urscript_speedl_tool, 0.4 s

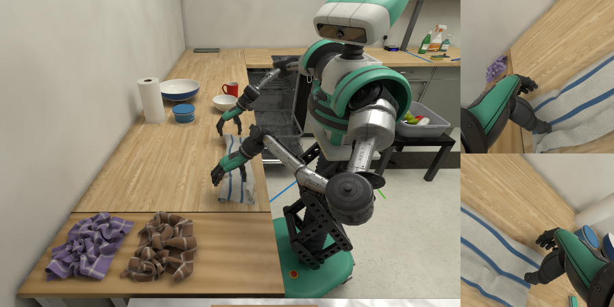R -6 597 1032, 2 100 0, -100 2 -4, 72, tips 15 3 125, 21 90 125, 4 90 126, -12 91 122, -27 89 109. L -6 597 690, 1 100 -1, 100 -1 -1, 88, tips 15 5 124, 21 -98 125, 4 -99 125, -12 -99 121, -28 -98 106. Base. Camera 1557, -1 57 82, 100 1 0

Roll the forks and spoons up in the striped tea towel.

speedl(in_tool([0.001, 0.000, 0.070, -0.01, 0.01, 0.00]), a=5) # right
rq_move(64) # right
set_thumb([0.000, 0.000, 0.000]) # right
set_index([0.000, 0.000, 0.000]) # right
set_middle([0.000, 0.000, 0.000]) # right
set_ring([0.000, 0.000, 0.000]) # right
set_little([0.000, 0.000, 0.000]) # right
speedl(in_tool([0.001, 0.001, 0.070, 0.00, 0.00, 0.00]), a=5) # left
rq_move(21) # left
set_thumb([0.000, 0.000, 0.000]) # left
set_index([0.000, 0.000, 0.000]) # left
set_middle([0.000, 0.000, 0.000]) # left
set_ring([0.000, 0.000, 0.000]) # left
set_little([0.000, 0.000, 0.000]) # left
set_base([0.000, 0.000, 0.000])
